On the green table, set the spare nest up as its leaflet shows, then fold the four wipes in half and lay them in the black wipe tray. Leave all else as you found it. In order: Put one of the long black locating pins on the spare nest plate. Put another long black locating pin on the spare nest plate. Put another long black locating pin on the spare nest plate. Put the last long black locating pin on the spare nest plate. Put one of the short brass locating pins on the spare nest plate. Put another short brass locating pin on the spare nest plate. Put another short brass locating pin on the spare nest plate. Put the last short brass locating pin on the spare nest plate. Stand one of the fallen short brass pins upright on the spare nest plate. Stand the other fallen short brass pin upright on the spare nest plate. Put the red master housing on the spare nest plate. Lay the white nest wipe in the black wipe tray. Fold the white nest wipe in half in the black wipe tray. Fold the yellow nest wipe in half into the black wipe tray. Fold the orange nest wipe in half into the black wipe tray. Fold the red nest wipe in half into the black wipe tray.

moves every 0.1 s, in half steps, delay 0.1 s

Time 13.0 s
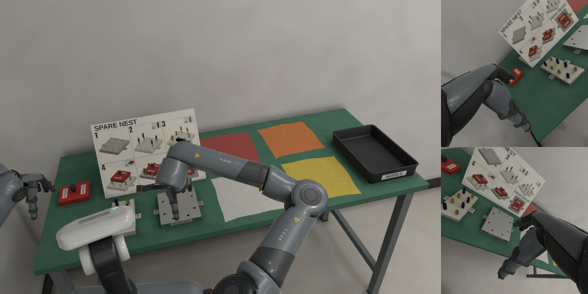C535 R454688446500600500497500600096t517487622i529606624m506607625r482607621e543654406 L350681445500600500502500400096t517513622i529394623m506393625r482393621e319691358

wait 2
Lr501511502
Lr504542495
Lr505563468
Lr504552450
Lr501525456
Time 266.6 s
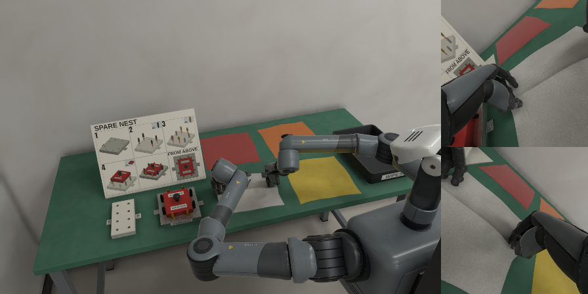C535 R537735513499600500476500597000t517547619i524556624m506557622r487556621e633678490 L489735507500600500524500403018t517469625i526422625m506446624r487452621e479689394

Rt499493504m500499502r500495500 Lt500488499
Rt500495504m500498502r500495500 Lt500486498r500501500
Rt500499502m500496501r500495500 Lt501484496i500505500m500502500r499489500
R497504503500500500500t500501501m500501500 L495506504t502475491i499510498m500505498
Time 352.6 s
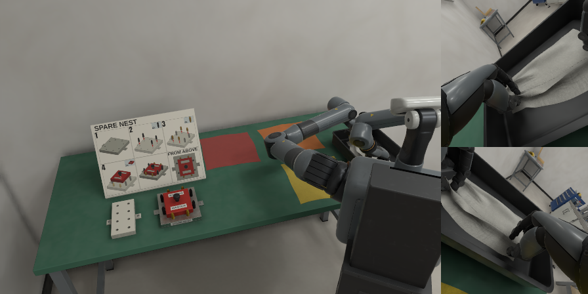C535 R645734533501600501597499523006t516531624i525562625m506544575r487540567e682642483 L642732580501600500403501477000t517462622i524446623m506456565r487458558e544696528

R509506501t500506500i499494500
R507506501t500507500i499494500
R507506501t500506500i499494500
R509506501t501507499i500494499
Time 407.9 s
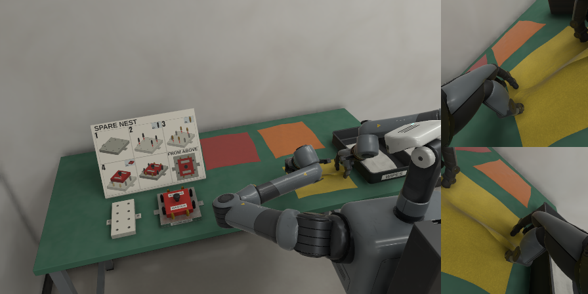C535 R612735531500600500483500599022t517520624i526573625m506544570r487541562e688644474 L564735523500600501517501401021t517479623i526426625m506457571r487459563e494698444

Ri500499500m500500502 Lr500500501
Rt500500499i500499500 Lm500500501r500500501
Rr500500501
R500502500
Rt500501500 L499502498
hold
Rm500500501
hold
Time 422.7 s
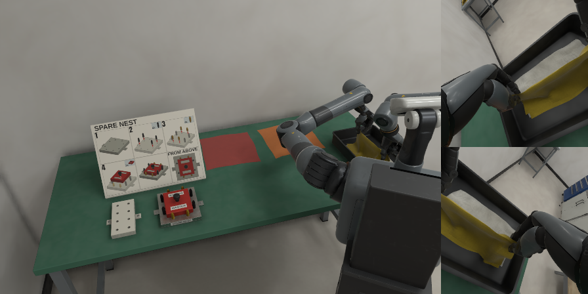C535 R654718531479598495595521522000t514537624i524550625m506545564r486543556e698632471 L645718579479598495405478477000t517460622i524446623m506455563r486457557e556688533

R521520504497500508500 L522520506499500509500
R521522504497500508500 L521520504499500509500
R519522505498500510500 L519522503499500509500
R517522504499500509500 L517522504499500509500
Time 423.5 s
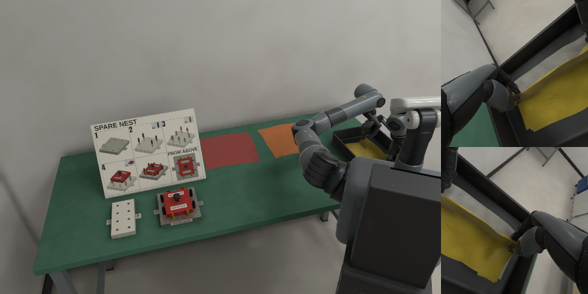C535 R662728533466594492591535522000t514537624i524550625m506545564r486543556e709639469 L652728581466594492409465478000t517460622i524446623m506455563r486457557e572688534

R506510500500500504500 L507510501500500504500
R504506500499500503500 L504506500
R503504501 L502504499
hold
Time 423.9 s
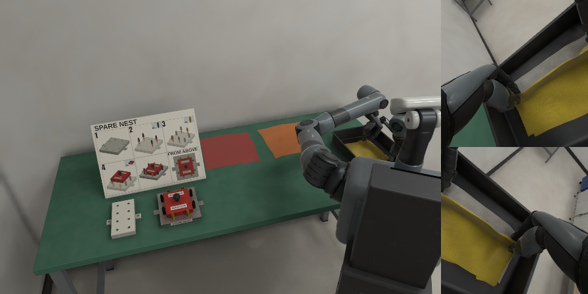C535 R663730533464593491590537522000t514537624i524550625m506545564r486543556e710641469 L653730581464593492410463478000t517460622i524446623m506455563r486457557e574688534

L500502500
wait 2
L500498500t501496499
R500500500501500497500t503504498i500500499m500500502r500499502 L500498500499500498500t500504500i500498500m500501503r500501502
R500498500502500495500t502486500i502519502m500499507r500499505 L500498500502500495500t500519502i502483502m500502507r500502506
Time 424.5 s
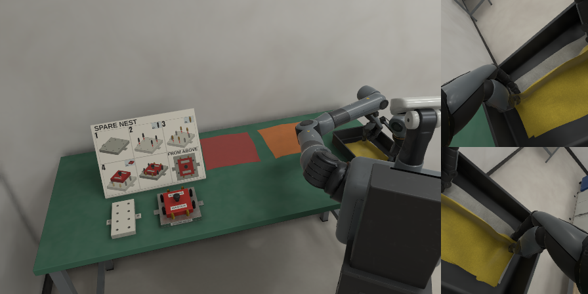C535 R663730533464593491590537522000t514537624i524550625m506545564r486543556e710641469 L654730581464593492410463478000t517460622i524446623m506455563r486457557e574688534

R502498499501500493500t502474500i503531501m500500508r500497507 L500498500503500492500t500528502i502473502m500500508r500501507
R502498499502500490500t501474500i503530500r500498507 L500498500502500490500t500525501i502476501m500501508r500501506
R500498500502500490500m500500505r500499505 L503496501502500488500m500500505r500501505
R500496500502500490500r500500503 L503498501502500488500m500500503
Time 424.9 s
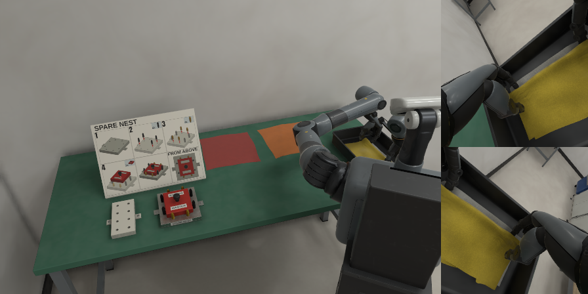C535 R663730533470595493592531522032t517514624i526579626m506545572r487540564e708639470 L654730581470595493408469478032t517486624i527420625m506456573r487459564e571689534

R503496501502500490500i500501500 L502498499502500490500i500498500
R502498499502500490500 L500498500502500490500
R502500499502500490500 L500498500503500492500
R500498500501500493500 L500498500502500495500
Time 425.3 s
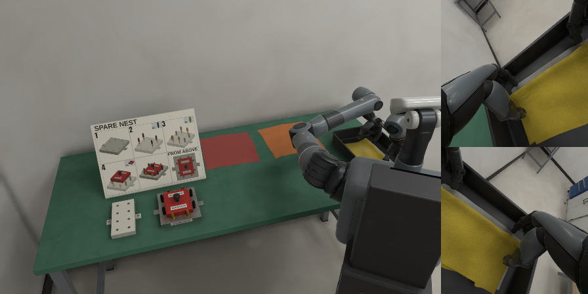C535 R664729533477597495594524523037t517510624i527582625m506544575r487540566e705638471 L655729581477597495405477477037t517490624i527417625m506456575r487460567e567691533

R500498500500500496500 L502498499500500496500
R500496500501500497500 L500498500
R500494500501500497500 L500494500501500497500
R497486499502500495500 L497486499500500496500
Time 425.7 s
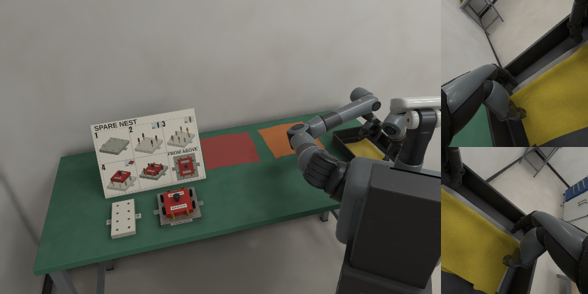C535 R664729533480598495595520523037t517510624i527582625m506544575r487540566e704637471 L655729581480598495405479477037t517490624i527417625m506456575r487460567e566692533

R495480498501500493500 L495480498501500493500e483492501
R495476498501500493500 L495476498503500492500
R496476500501500493500 L496474500503500492500
R496474500503500492500 L496476500501500491500
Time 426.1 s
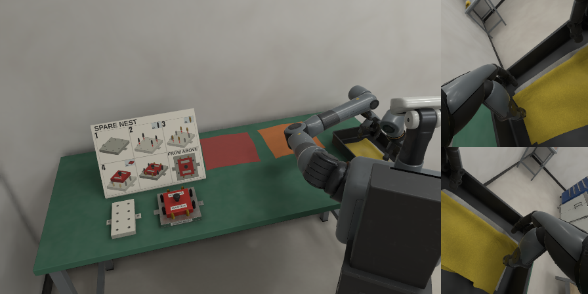C535 R663725533484599496596516523037t517510624i527582625m506544575r487540566e702635471 L654725581484599497404484477037t517490624i527417625m506456575r487460567e563690533

R496474500503500492500 L497476499501500491500
R495478498501500491500 L497476497501500493500
R495478498501500493500 L495478498502500495500
R497484499500500496500 L497486499502500495500
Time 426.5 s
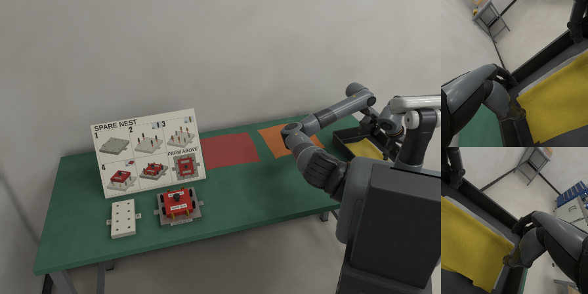C535 R663720533491600498597510523037t517510624i527582625m506544575r487540566e699632471 L654720581491600498403490477037t517490624i527417625m506456575r487460567e560690533

R500490500501500497500 L498492501
L500496500
L500498500
hold
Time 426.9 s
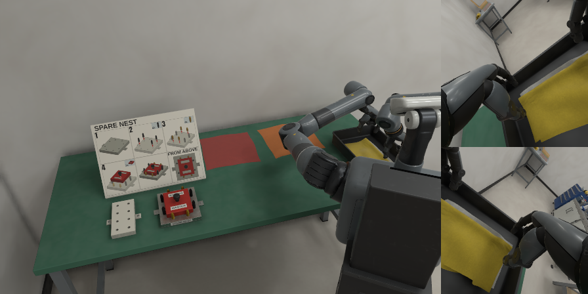C535 R662717533493600499597507523037t517510624i527582625m506544575r487540566e698630470 L653717581493600499403493477037t517490624i527417625m506456575r487460567e559690533

hold
R499494498499500498500t500497500i500503500 L500494500499500498500t500503500i500497500
R499488498t500492500i501509500e490490496 L500488500t500509500i501492500
R500480500501500497500t500486500i501514500 L500478500501500497500t500514500i501487500
R501474502502498495500t500489500 L497472499502498495500
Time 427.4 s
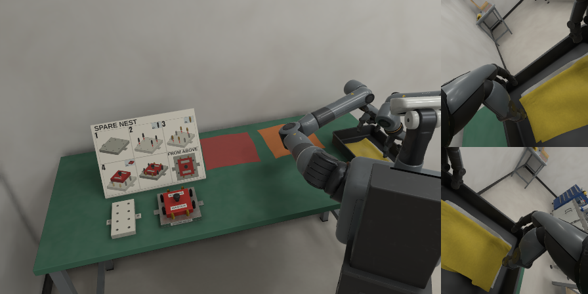C535 R662715533494600499597506523049t517502624i528591626m506544575r487540566e697629469 L653715581494600499403494477049t516498624i528409625m506456575r487460567e559689533

R508474508500492496500 L495476504500494496500
R515482515501486497500 L491484510501486497500
R526490526501480497500 L487490516502478499500
R531496532499474498500 L486496519500474500500
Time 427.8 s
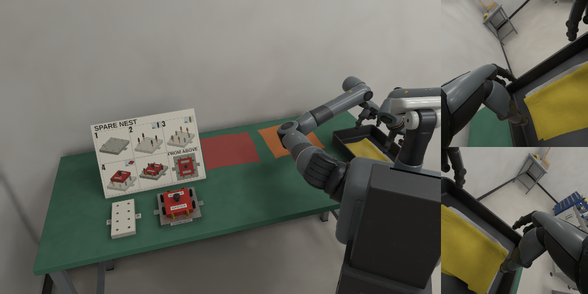C535 R666711536497600499594503533058t516496624i528597625m506544575r487540566e698627467 L651711583497600499406497467058t516504624i528404625m506456575r487460567e556688533

R533498538500470500500 L484498520499472498500
R535498542502468499500 L484498518501470497500
R534498544502470499500 L484496518502468499500
R534498544502470499500 L483496516502468499500
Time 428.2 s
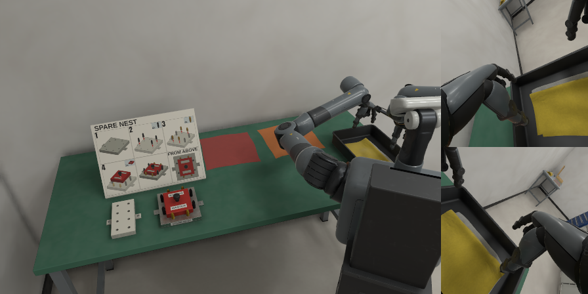C535 R672710544498600499586503552058t517496624i528597625m506544575r487540566e703629466 L648710587498600499414498449058t516504624i528404625m506456575r487460567e554689532

R532496545502468499500 L487496514500468500500e491490499
R530496546502468499500 L488498512500468500500
R529498548502468499500 L489496511502468499500
R528498551502468499500 L489498509502468499500
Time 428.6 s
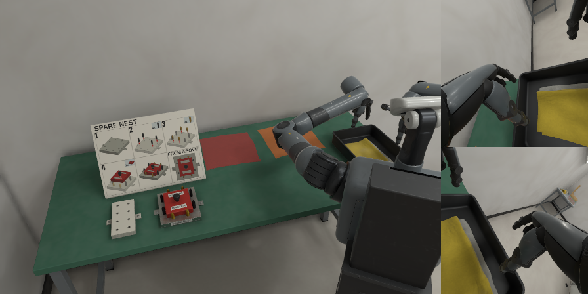C535 R679710554499600499571502571058t517496624i528597625m506544575r487540566e708633465 L645710590499600499429498429058t516504624i528404625m506456575r487460567e552687532

R528496551502470499500 L491498508502470499500
R526498552502470499500 L491498508500470500500
R524498551502470499500 L494496507500470500500
R521498550502470499500 L496496506503472501500
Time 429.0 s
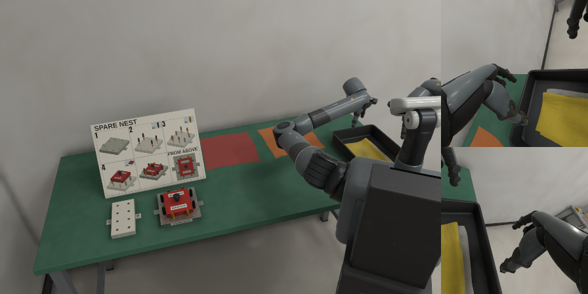C535 R686709567500600499550501587058t517496624i528597625m506544575r487540566e712640467 L643709592500600499450499413058t516504624i528404625m506456575r487460567e553688532

R519498544502474499500 L497498503503474501500
R514498538502478499500 L499498503500478500500
R511498530502482499500 L499498503500484500500
R507498523501486502500 L498498501500486500500
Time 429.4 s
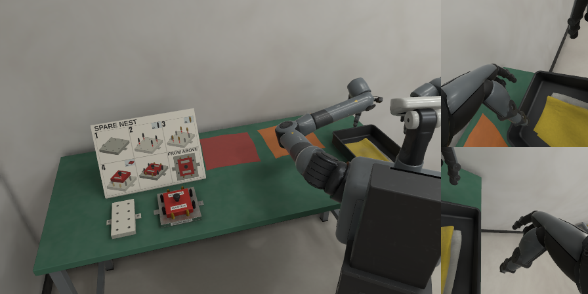C535 R689709575500600499535500594058t517496624i528597625m506544575r487540566e712645470 L643709593500600500464500407058t516504624i528404625m506456575r487460567e555688533

R504500516501492502500 L500500500500490500500
R502500510502496499500 L500500500500494500500
hold
R500500500500498500500 L500498500
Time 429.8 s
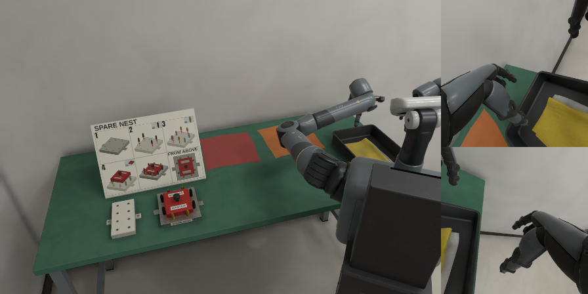C535 R690708578500600500530500595058t517496624i528597625m506544575r487540566e712648471 L643709593500600500471500404058t516504624i528404625m506456575r487460567e556688533

hold
hold
B500500501
B501500507
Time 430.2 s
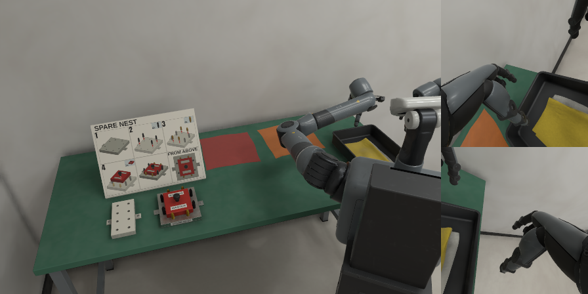C535 R690709578500600500529500596058t517496624i528597625m506544575r487540566e712648471 L643708593500600500471500404058t516504624i528404625m506456575r487460567e556688533

B502500519
R496500502 L496500502 B504500535
B506500549
B507500559
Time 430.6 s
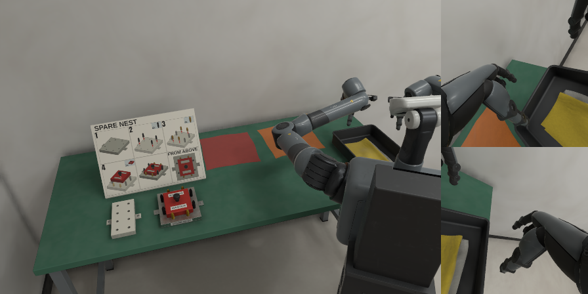C535 R679708585500600500522500597058t517496624i528597625m506544575r487540566e710648477 L631708596500600500477500403058t516504624i528404625m506456575r487460567e551688531

R496500502 L496502500 B507500566
B508501571
L499498498 B509501574
R498498501 L498498501 B509501574
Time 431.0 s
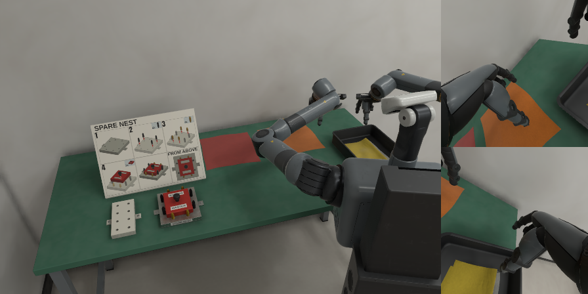C535 R645708599500600500502500600058t517496624i528597625m506544575r487540566e698648499 L596708600500600500497500400058t516504624i528404625m506456575r487460567e531688520

B508501571
B508501566
B507501558
B506500548
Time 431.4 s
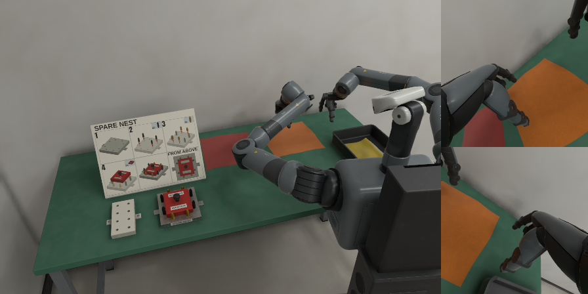C535 R607708605500600500481500598058t517496624i528597625m506544575r487540566e679648519 L559708596500600500519500402058t516504624i528404625m506456575r487460567e512688504

R504500500 B504500535
L504500500 B503500522
R506500500
R506500500 L507498501
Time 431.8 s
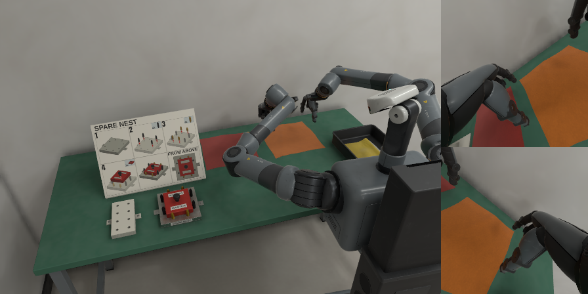C535 R590708606500600500472500596058t517496624i528597625m506544575r487540566e668648528 L543709592501600500528500404058t516504624i528404625m506456575r487460567e504688494

hold
hold
hold
hold
